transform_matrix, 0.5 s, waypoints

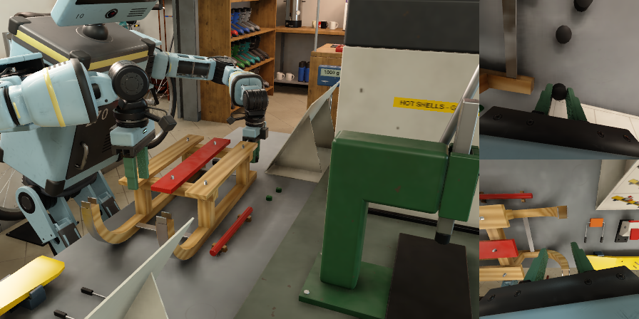R 453 -336 1053, 1 1 -100, 21 -98 -1, 46. L 471 300 870, 0 0 -100, -1 100 0, 27. Base. Camera 973 -1022 1436, -36 85 -38, 92 39 1
right matrix: 0.979 0.205 0.006 0.453 0.205 -0.979 0.012 -0.336 0.009 -0.011 -1.000 1.053; gripper: 0.046
left matrix: -1.000 -0.009 0.005 0.471 -0.009 1.000 -0.001 0.300 -0.005 -0.001 -1.000 0.870; gripper: 0.027
base: 0.000 0.000 0.000

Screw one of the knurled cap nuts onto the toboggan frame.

right matrix: 0.979 0.205 0.007 0.452 0.205 -0.979 0.012 -0.336 0.009 -0.011 -1.000 1.053
left matrix: -0.993 -0.115 0.003 0.469 -0.115 0.993 -0.001 0.262 -0.003 -0.001 -1.000 0.983; gripper: 0.000
